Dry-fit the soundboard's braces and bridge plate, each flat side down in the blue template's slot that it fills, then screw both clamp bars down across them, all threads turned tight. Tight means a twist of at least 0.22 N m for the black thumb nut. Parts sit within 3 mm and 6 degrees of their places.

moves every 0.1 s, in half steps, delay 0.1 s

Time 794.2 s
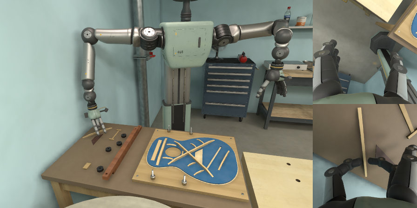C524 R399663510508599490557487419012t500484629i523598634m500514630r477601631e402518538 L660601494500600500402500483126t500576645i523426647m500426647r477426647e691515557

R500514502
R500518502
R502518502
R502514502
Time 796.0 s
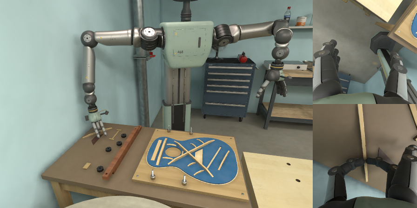C524 R399668510508599490557487419001t500490630i523598634m500509631r477600632e402522534 L660601494500600500402500483126t500576645i523426647m500426647r477426647e691515557

Rt500503498i500497503m500494497r500495504
Ri500497502r500494504
Ri500499501m500495498r500494505
Ri500499501r500494504
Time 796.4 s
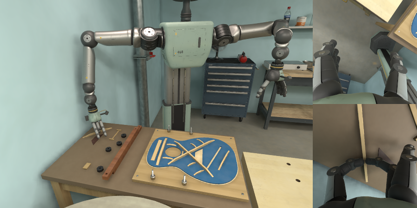C524 R399668510508599490557488419001t500489629i523593637m500508630r477595635e402522534 L660601494500600500402500483126t500576645i523426647m500426647r477426647e691515557

R502492502i500496502r500494504
R508480499i500498501r500497502
R521464493r500497502
R540450485500498500500
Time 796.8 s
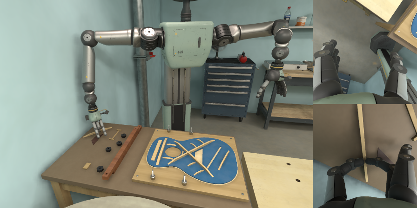C524 R400665510508599490557488419001t500490629i523587641m500508631r477588640e402519537 L660601494500600500402500483126t500576645i523426647m500426647r477426647e691515557

R562450478500496500500
R579464470500494500500
R592478464500494500500
R598490461500494500500
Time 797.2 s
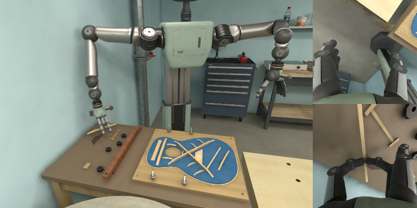C524 R414656504508599491560488421001t500490629i523586642m500508631r477587641e402515540 L660601494500600500402500483126t500576645i523426647m500426647r477426647e691515557

R596498462500496500500
R598500461500494498500
R596500462500494500500
R598498461500494500500
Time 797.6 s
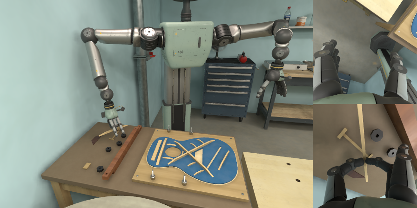C524 R432656497509599491563488423001t500490629i523586642m500508631r477587641e402519534 L660601494500600500402500483126t500576645i523426647m500426647r477426647e691515557

R598498461500494500500
R598498461
R598498461500496500500
R598500461500494500500
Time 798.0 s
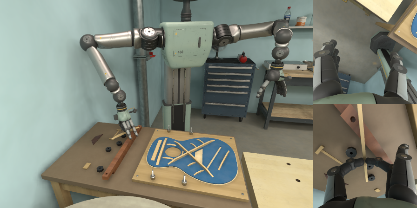C524 R453655488509599491565488425001t500490629i523586642m500509631r477587641e403528523 L660601494500600500402500483126t500576645i523426647m500426647r477426647e691515558

R600500461500494500500
R596498462500494500500e538546415
R596498462500494500500
R594498462500494500500
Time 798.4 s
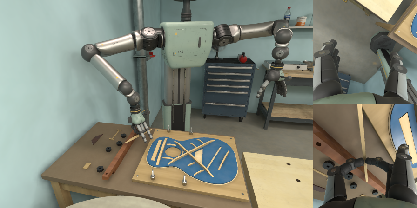C524 R477655478509599492569488429001t500490629i523586642m500509631r477587641e412541501 L660601494500600500402500483126t500576645i523426647m500426647r477426647e691515558

R596500464500494500500
R596498462500496500500
R598498461500496500500
R598498461500494500500e581532425
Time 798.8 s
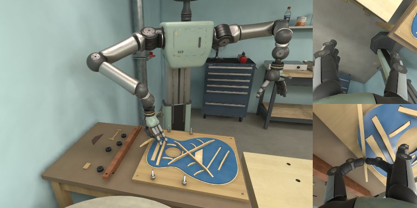C524 R495655471510599492571488431001t500490629i523586642m500509631r477587641e422548488 L661601494500600500402500483126t500576645i523426647m500426647r477426647e691515558

R596498462498494500500e584524431
R594498462498494500500e587522439
R594500464500494500500e588518445
R596498464500494498500e592514450
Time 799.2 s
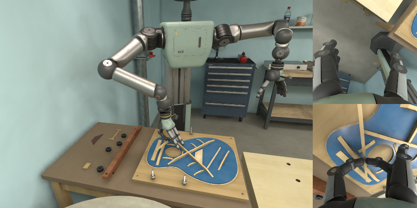C524 R517655463510599492574487434001t500490629i523586642m500509631r477587641e441555474 L661601494500600500402500483126t500576645i523426647m500426647r477426647e691515558

R594498464500494500500
R594498462500496500500
R594498462500496500500
R592498462498494500500
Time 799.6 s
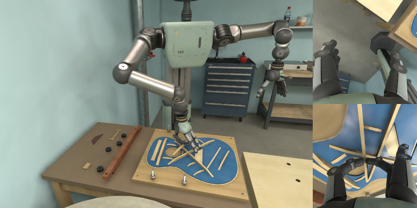C524 R540655453510599493577488438001t500490629i523586642m500509631r477587641e466558463 L661601494499600500402499483126t500576645i523426647m500426647r477426647e691515558

R590500464498494498500
R585502467500494498500
R575504470e584496491
R563506474498496500500
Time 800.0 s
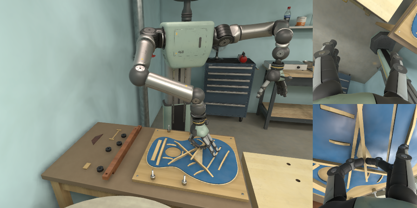C524 R560656445511599494580488441001t500490629i523586642m500509631r477587641e485559460 L661601494499600500402499483126t500576645i523426647m500426647r477426647e691515558

R548508480
R535510488
R521508493
hold
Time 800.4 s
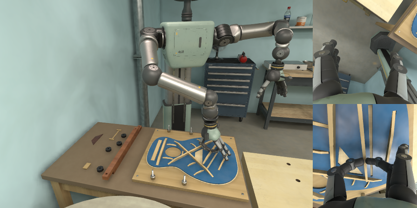C524 R570658441510599493581488442001t500490629i523586642m500509631r477587641e495559460 L661601494499600500402499483126t500576645i523426647m500426647r477426647e691515558

R498500500
R496498501500500498500
hold
hold
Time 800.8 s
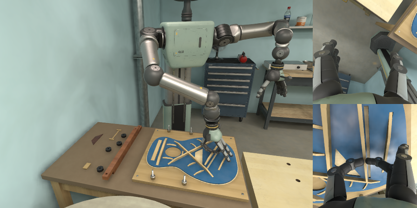C524 R571659441511599493581487442001t500490629i523586642m500509631r477587641e495559460 L661601494499600500402499483126t500576645i523426647m500426647r477426647e691515558

hold
hold
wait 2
R502500498498500502500
R505500495499500504500
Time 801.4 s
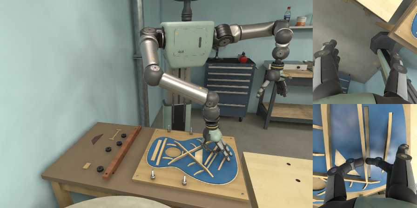C524 R571659441511599493581487442001t500490629i523586642m500509631r477587641e496559460 L661601494499600500402499483126t500576645i523426647m500426647r477426647e691515558

R509500495499500504500
R509502495499500504500
R503506496
R500506498
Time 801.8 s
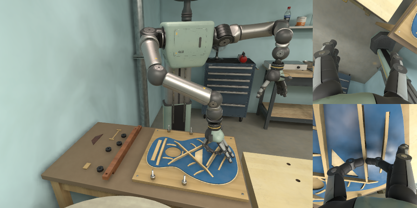C524 R573659439508599492581489442001t500490629i523586642m500509631r477587641e500559461 L661601494499600500402499483126t500576645i523426647m500426647r477426647e691515558

hold
hold
R498498502
hold
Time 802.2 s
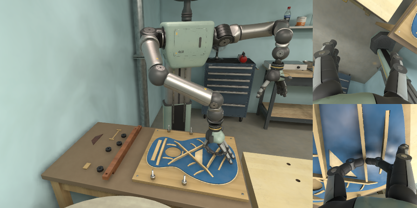C524 R573660439508599492581489442001t500490629i523586642m500509631r477587641e501559461 L661601494499600500402499483126t500576645i523426647m500426647r477426647e691515558

hold
hold
R498498500498500500500
R496502501
R496506502
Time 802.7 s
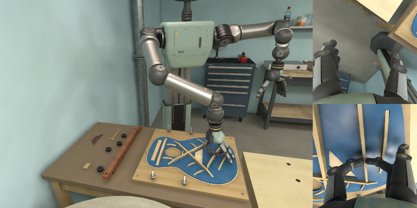C524 R573661439507599492581489442001t500490629i523586642m500509631r477587641e501559461 L661601494499600500402499483126t500576645i523426647m500426647r477426647e691515558

hold
R500502502
hold
R499498504502500498500
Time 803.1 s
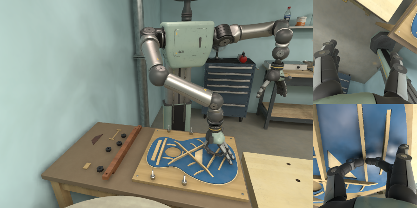C524 R573662439507599491581489442001t500490629i523586642m500509631r477587641e502560461 L661601494499600500402499483126t500576645i523426647m500426647r477426647e691515558

R499498504
R498500502
hold
R498500502502500498500
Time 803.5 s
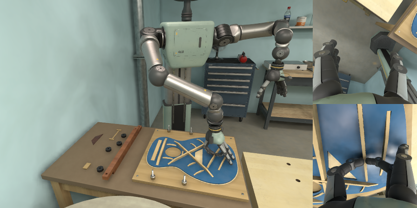C524 R573662439508599492581489442001t500490629i523586642m500508631r477587641e501560461 L661601494499600500402499483126t500576645i523426647m500426647r477426647e691515558

R498500502
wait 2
Rt500502499i500503498m500497498
Rt500499500i500501500m500499500
Rm500501500
hold
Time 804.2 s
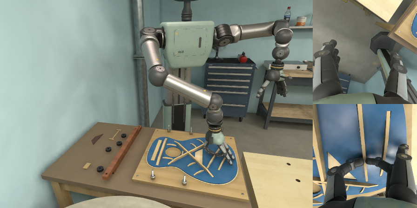C524 R573662439509599493581489442001t500490629i523586642m500508631r477587641e501561461 L661601494499600500402499483126t500576645i523426647m500426647r477426647e691515558

Rt500498500i500502499m500503500r500502499
Rt500495500i500509494m500505500r500509494
Ri500512491m500505500r500510493
hold
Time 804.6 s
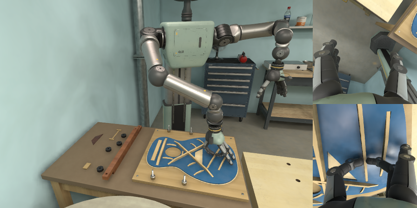C524 R573662439509599493581489442005t500488629i523589640m500511631r477590640e501561461 L661601494499600500402499483126t500576645i523426647m500426647r477426647e691515558

Ri500508494r500505496
Ri500507494r500504496
Ri500507494
Rr500504497
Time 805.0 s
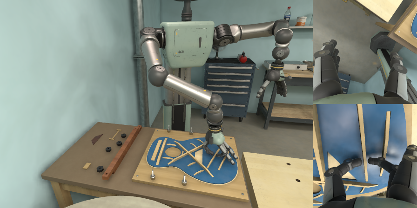C524 R573662439509599493581489442012t500484629i523598633m500514631r477597634e501561461 L661601494499600500402499483126t500576645i523426647m500426647r477426647e691515558

Ri500502498r500506495
hold
Rr500504496
R494490503t500497500m500503500r500502498
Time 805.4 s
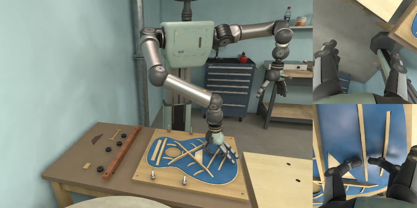C524 R573662439509599493581489442012t500484629i523602630m500514631r477600631e501561461 L661601494499600500402499483126t500576645i523426647m500426647r477426647e691515558

R491478505500498500500t500493500m500507500
R473470509500488500500t500490501m500510500
R448466517500474500500t500488500m500512500r500501499
R420474524500460502500t500489501m500510500
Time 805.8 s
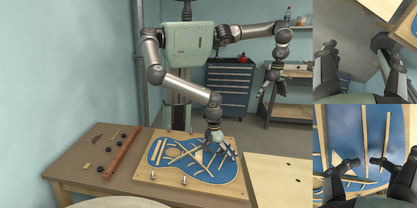C524 R571658440509599493583489445022t500479629i523602629m500520631r477602630e497559460 L661601494499600500402499483126t500576645i523426647m500426647r477426647e691515558

R405488530502450502500m500507500e412474491
R397496533502442502500t500495501e407474498
R393498534502438502500e408474504
R395498533500438502500t500499499e412474509
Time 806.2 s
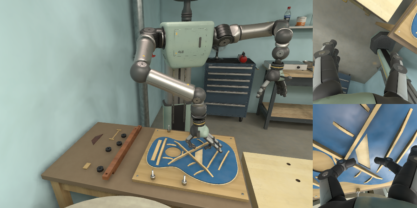C524 R552655446510599497597490478042t500469630i523602629m500529631r477602629e478554458 L661601494499600500402499483126t500576645i523426647m500426647r477426647e691515558

R395500533500438502500e417472512
R399498531500440502500
R397498531500440502500
R393498532500440502500
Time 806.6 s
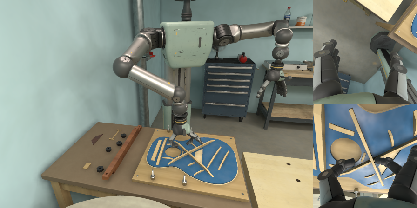C524 R530655452509600501597491524043t500469629i523602629m500530631r477603629e459548461 L661601494499600500402499483126t500576645i523426647m500426647r477426647e691515558

R395500533500440502500
R395500533500438502500
R395500533500438502500
R397500533498440502500e435472542
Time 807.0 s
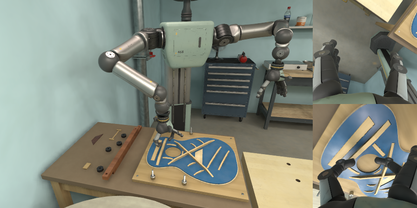C524 R507655459507600504576492564043t500469629i523602629m500530631r477603629e441542469 L661601494499600500402499483126t500576645i523426647m500426647r477426647e691515558

R395500533498438502500e437470546
R397498533498438502500
R397498533498440502500
R398500535498440500500
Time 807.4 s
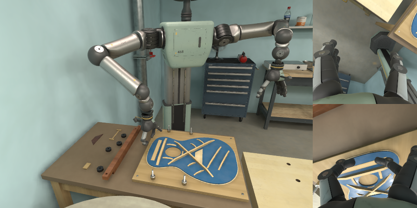C524 R485655466503600505540494592043t500469629i523602629m500530631r477603629e426537480 L661601494499600500402499483126t500576645i523426647m500426647r477426647e691515558

R398500535498438500500e440492582
R397500533498438500500
R397500533498440502500
R396500535498438500500
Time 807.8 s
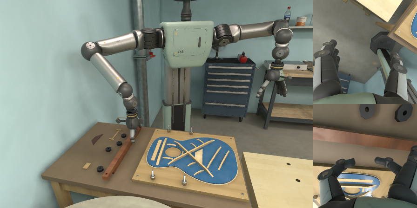C524 R463655473501600504495496600043t500469629i523602629m500530631r477603629e413534498 L660601494499600500402499483126t500576645i523426647m500426647r477426647e691515558

R398500535498438500500
R400500535498438500500
R398498535498438500500
R398502535498438498500
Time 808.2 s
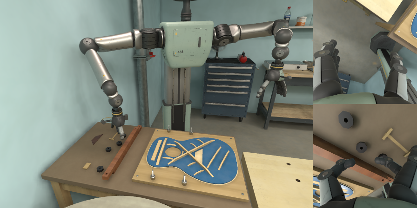C524 R441655479499600502451498587043t500469629i523602629m500530631r477603629e405530516 L660601494499600500402499483126t500576645i523426647m500426647r477426647e691515558

R400510535498440498500
R401518533498440500500
R409526530498442500500
R421528526498448500500
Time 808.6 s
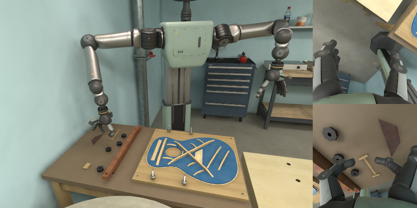C524 R419658486500600501418499558043t500469629i523602629m500530631r477603629e402527530 L660601494500600500402499483126t500576645i523426647m500426647r477426647e691515558

R434524522500458500500
R448520519500468500500
R460516515500478500500
R475508509498488500500
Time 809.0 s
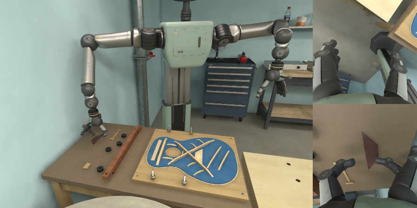C524 R404664491500600500404500528043t500469629i523602629m500530631r477603629e402526530 L660601494500600500402500483126t500576645i523426647m500426647r477426647e691514557

R491502505
hold
R502498502500500500500
hold
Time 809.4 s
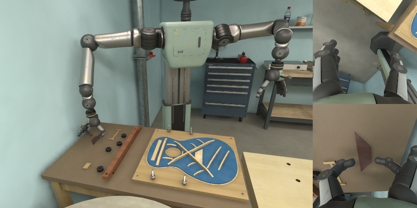C524 R401665492500600500403500523043t500469629i523602629m500530631r477603629e402527529 L660601494500600500402500483126t500576645i523426647m500426647r477426647e691515558

hold
hold
hold
R502500502
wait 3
R500508502
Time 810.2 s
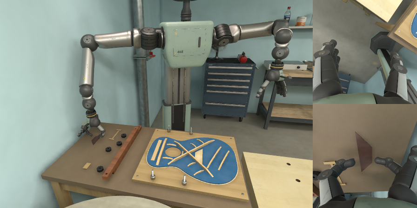C524 R401665492500600500403500523043t500469629i523602629m500530631r477603629e402527529 L660601494500600500402500483126t500576645i523426647m500426647r477426647e691515558

R498520502
R498522502
R498518502
R500510502
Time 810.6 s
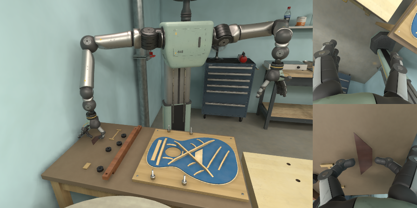C524 R400669492500600500403500523043t500469629i523602629m500530631r477603629e403529525 L660601494500600500402500483126t500576645i523426647m500426647r477426647e691515558

hold
hold
Rt500503500m500498500
Rt500506500m500495500
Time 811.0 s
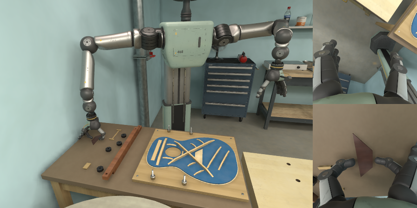C524 R401670492500600500403500523043t500469629i523602629m500530631r477603629e403529525 L660601494500600500402500483126t500576645i523426647m500426647r477426647e691515558

hold
Rt500505500m500495500
Rm500495500
Rt500502500m500495500
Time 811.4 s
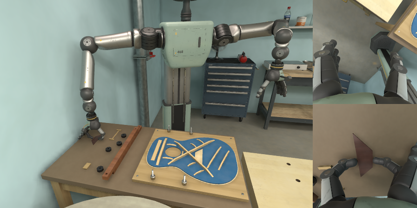C524 R400670492500600500403500523034t500474629i523602629m500525631r477603629e403529525 L660601494500600500402500483126t500576645i523426647m500426647r477426647e691515558

Rt500502500m500495500
Rt500498500m500499500
Rt500500499i500498502m500496498r500497502
Rt500501498i500494505m500495497r500494505
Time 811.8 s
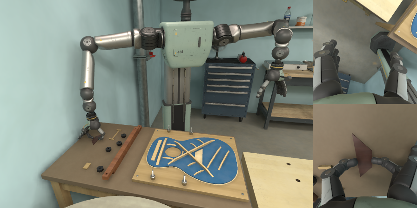C524 R400670492500600500403500523029t500474629i523602629m500521631r477602629e403529525 L660601494500600500402500483126t500576645i523426647m500426647r477426647e691515558

Rt500504499m500494498r500494505
Rt500504499i500494505r500494505
Ri500494505r500494505
Ri500494505r500494505
Ri500494505r500493505
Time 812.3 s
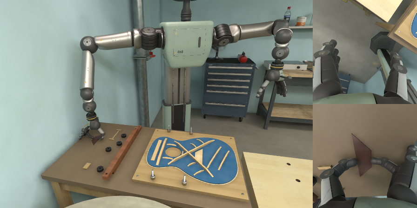C524 R400670492500600500403500523029t500474629i523597634m500521631r477597634e403529525 L660601494500600500402500483126t500576645i523426647m500426647r477426647e691515558

R502498502
R508486499
R518472496500500500500r500493504
R533456492r500493504
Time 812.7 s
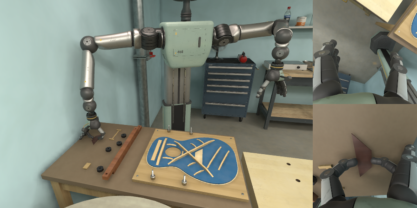C524 R401669491500600500403500523029t500474629i523593637m500521631r477592637e403528526 L660601494500600500402500483126t500576645i523426647m500426647r477426647e691515558

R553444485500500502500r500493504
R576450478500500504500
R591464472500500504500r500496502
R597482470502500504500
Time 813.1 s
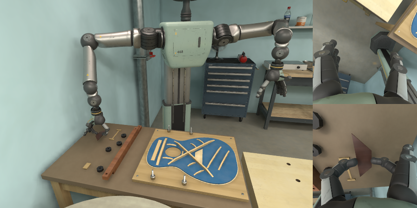C524 R412658488498600500403498523029t500474629i523592638m500521631r477585642e402525531 L660601494500600500402500483126t500576645i523426647m500426647r477426647e691515558

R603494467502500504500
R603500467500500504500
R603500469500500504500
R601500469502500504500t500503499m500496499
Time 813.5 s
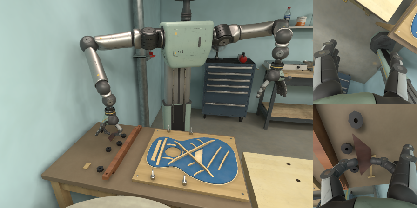C524 R433656481494600501403494523024t500476628i523592638m500518629r477582643e404529520 L660601494500600500402500483126t500576645i523426647m500426647r477426647e691514557

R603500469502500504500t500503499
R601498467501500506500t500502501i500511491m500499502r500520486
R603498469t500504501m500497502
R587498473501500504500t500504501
